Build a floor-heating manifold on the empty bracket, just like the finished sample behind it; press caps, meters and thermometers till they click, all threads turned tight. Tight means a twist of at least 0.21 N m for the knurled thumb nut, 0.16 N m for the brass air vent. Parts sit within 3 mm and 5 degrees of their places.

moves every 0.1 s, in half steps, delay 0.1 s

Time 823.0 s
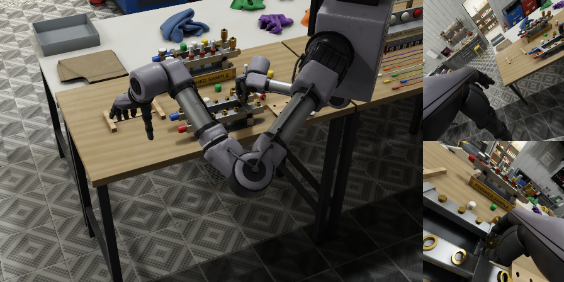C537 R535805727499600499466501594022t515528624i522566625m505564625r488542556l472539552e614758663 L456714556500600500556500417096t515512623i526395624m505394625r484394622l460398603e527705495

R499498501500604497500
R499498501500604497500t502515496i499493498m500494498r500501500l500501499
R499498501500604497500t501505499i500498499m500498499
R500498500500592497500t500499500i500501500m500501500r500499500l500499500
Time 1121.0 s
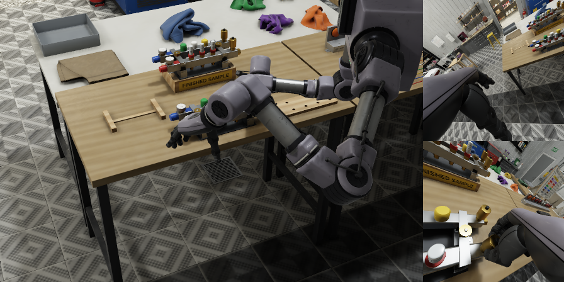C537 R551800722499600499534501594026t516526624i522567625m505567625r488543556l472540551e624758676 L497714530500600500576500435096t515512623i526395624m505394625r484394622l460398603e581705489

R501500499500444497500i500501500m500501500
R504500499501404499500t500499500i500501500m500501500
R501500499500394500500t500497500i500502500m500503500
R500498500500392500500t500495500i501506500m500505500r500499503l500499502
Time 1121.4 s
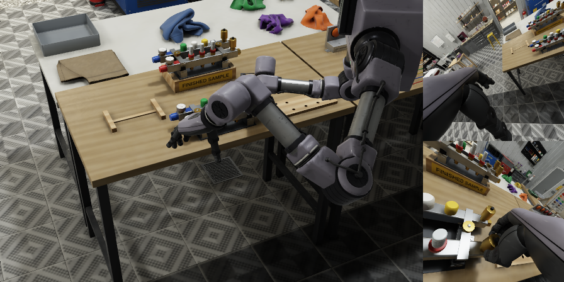C537 R551800722500600500498500600030t515525624i522570626m505569625r488542556l472539551e629758676 L497714530500600500576500435096t515512623i526395624m505394625r484394622l460398603e581705489

R500498500500390503500r500499505l500499505
R500498500500392503500i500503500r500500506l500499506
R500498500500394503500r500499506l500499505
R499498499499394501500i500499500r500499505
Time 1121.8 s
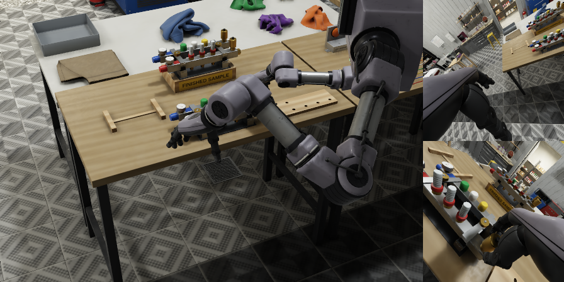C537 R551800722501600500429501570039t516520624i523575626m505574625r489541562l473538557e647753687 L497714530500600500576500435096t515512623i526395624m505394625r484394622l460398603e581705489

R501498499499392501500l500500502
R500496500499392501500
R500496500499394501500
R500496500497396503500
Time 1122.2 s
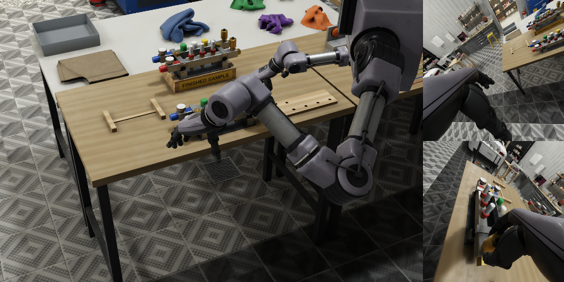C537 R552800722502600501400501501039t516520624i523574626m505574625r489540566l473538559e656741714 L497714530500600500576500435096t515512623i526395624m505394625r484394622l460398603e581705489

R500498500496394501500t499502500i500497500m500498500
R499498501497396500500t499505500i499494500m500495500
R497496500497392500500t500505500i499494500
R497496500497392500500t500505500i499494500m500495500
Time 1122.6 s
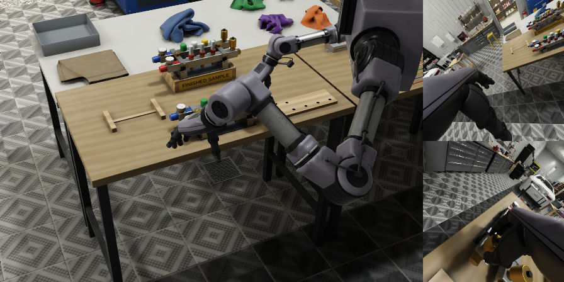C537 R552800722501600501426502432032t515523624i522570626m505571625r489540566l473538559e647728734 L497714530500600500576500435096t515512623i526395624m505394625r484394622l460398603e581705489

R497496500497400500500t500504500m500495500
R499496499497434500500t500501500m500499500
Rt501508498i500495499m500498499r500500499l500500499
Rt501517495i499493497m500495497r500500497l500500497
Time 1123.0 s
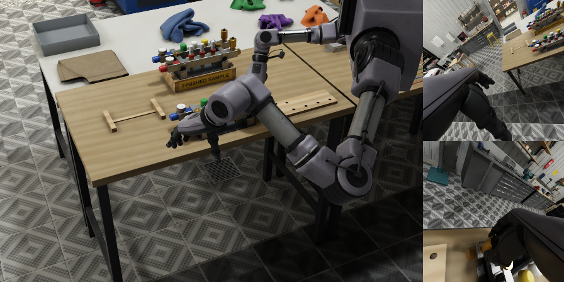C537 R552800722500600500475501403028t515524625i522566626m505568626r489540566l473538559e633734733 L497714530500600500576500435096t515512623i526395624m505394625r484394622l460398603e581705489

Rt501521494i499491497m500492497
Rr500500497l500500498
Rt501520494i499490497m500491497r500500497l500500498
R499498499500522500500l500500498
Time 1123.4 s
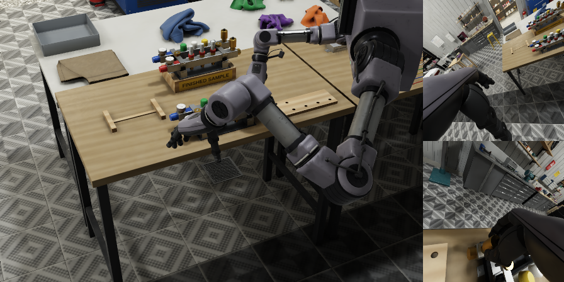C537 R552800722501600500475500403025t515526624i522565625m505567625r489540562l473538556e632734733 L497714530500600500576500435096t515512623i526395624m505394625r484394622l460398603e581705489

R499500499500562500500r500500497l500500498
R499500499501594501500l500501498
R497500500501604501500r500501497l500501498
R497498500500606503500
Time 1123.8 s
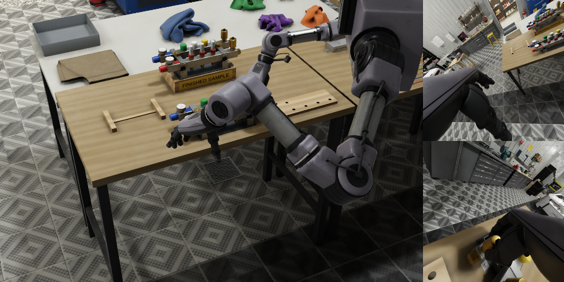C537 R552800722501600501434501425024t514527624i522565625m505567625r489540559l473538553e640729736 L497714530500600500576500435096t515512623i526395624m505394625r484394622l460398603e581705489

R499498501500606503500l500501498
R499500501501606501500t502520494r500501499
R499500501501604501500
R499498501501604501500
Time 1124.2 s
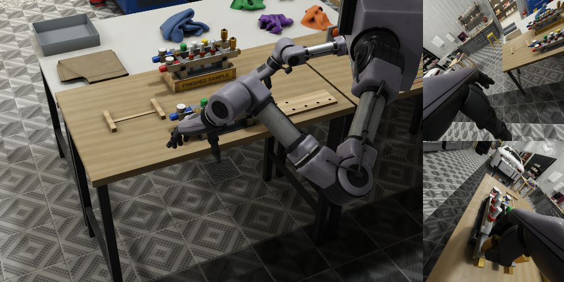C537 R551800721501600499400501492024t514527624i522565625m505567625r488542557l472539551e654734725 L497714530500600500576500435096t515512623i526395624m505394625r484394622l460398603e581705489

R500498503503604500500r500501499l500501499
R500500503501606499500
R501500501501608499500
R501500501503606497500
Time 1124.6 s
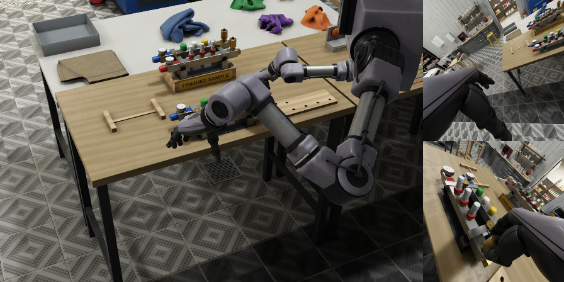C537 R551800722499600498422500563024t515527624i522565625m505567625r488543556l472540550e653749697 L497714530500600500576500435096t515512623i526395624m505394625r484394622l460398603e581705489

R501500501503606497500
R504500501500606497500
R504500501500606497500
R504500501500606497500t501510498i500494499m500495499
